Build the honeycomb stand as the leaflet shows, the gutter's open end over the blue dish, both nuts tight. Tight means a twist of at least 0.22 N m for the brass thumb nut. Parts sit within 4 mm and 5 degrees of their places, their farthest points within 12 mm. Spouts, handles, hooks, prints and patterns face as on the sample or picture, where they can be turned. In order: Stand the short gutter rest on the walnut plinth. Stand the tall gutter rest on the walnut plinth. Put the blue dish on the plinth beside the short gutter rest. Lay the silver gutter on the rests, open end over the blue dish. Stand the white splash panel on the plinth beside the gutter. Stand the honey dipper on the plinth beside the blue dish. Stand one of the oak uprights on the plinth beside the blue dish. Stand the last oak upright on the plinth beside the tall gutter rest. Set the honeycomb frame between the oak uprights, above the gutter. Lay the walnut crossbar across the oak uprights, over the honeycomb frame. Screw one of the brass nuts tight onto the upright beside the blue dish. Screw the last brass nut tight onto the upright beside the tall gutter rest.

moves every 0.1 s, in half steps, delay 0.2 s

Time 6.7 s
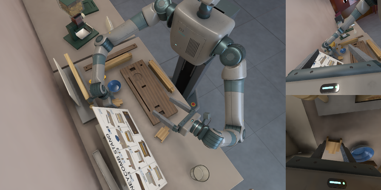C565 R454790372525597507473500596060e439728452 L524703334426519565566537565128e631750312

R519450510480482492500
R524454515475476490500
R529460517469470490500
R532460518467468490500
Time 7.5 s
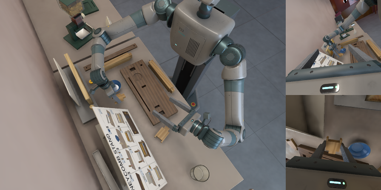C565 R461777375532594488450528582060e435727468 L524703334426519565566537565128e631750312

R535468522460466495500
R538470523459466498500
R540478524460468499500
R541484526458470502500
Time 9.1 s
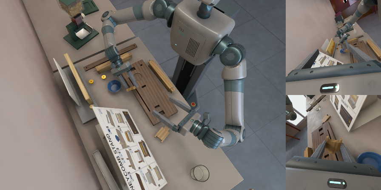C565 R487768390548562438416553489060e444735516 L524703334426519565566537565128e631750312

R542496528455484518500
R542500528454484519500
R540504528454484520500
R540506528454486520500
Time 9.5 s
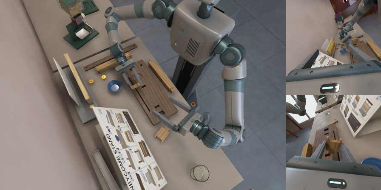C565 R493767395549550429413539469060e449735527 L524703334426519565566537565128e631750312

R540506528454488520500
R540506528455490522500
R537506527459492521500
R534506524462494520500
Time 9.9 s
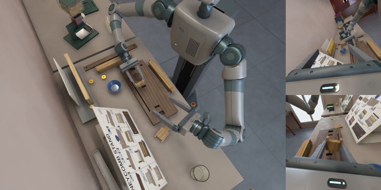C565 R499769399549537421413519455060e455736536 L524703334426519565566537565128e631750312

R526504519471496514500
R517502513479498512500
R511500507
hold
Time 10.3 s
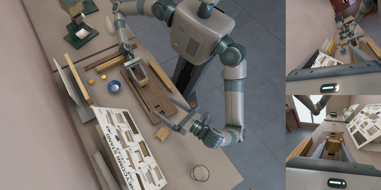C565 R504770402548527417413503451060e461738542 L524703334426519565566537565128e631750312

hold
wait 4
R503500501
hold
hold
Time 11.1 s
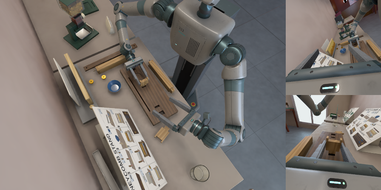C565 R504770403548526416413500451060e462739543 L524703334426519565566537565128e631750312

R502500499
R502504499
R502510499
R502512499
R502514499
R503514501
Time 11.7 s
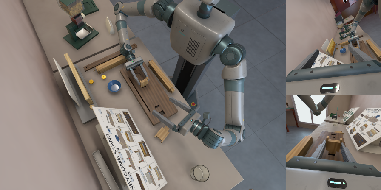C565 R505771402548526416413500450060e463740542 L524703334426519565566537565128e631750312

R503514501
R501514502
R501514502
R503516501
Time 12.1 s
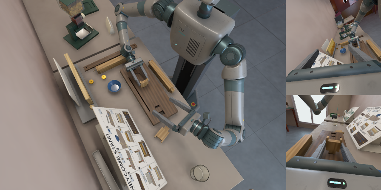C565 R505773402548526416413500451060e464742542 L524703334426519565566537565128e631750312

R503518501
R503520501
R503520501
R503522501
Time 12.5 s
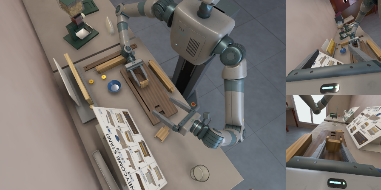C565 R504775402548525416413500451060e466744542 L524703334426519565566537565128e631750312

R503496501500500500500
hold
hold
hold
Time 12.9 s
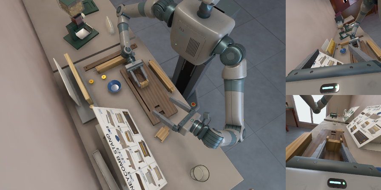C565 R504777402548525416413500451060e466744542 L524703334426519565566537565128e631750312

hold
hold
R503494501500500500500
R503498501
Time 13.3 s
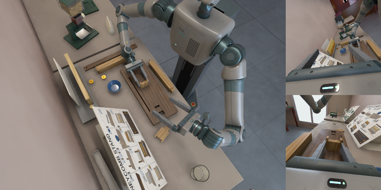C565 R504776402548526416413500451060e466744542 L524703334426519565566537565128e631749312

R503504501
R503510501
R503514501
R503520501
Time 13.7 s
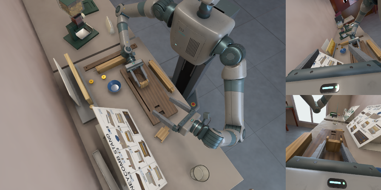C565 R504776402548526416413500451060e465743542 L524703334426519565566537565128e631749312

R503524501
R503524501
R503524501
R503524501
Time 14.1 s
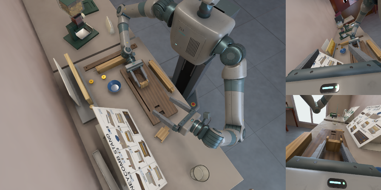C565 R504778402548525416413500451060e467746542 L524703334426519565566537565128e631750312

R503528501
R503532501
R503536501
R503538501
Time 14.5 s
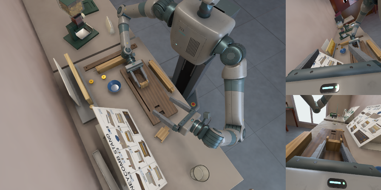C565 R504778402548524416413500451060e468746542 L524703334426519565566537565128e631749312

R503542501
R503544501
R500500500500500500500 L499500498
R500500500504500501500
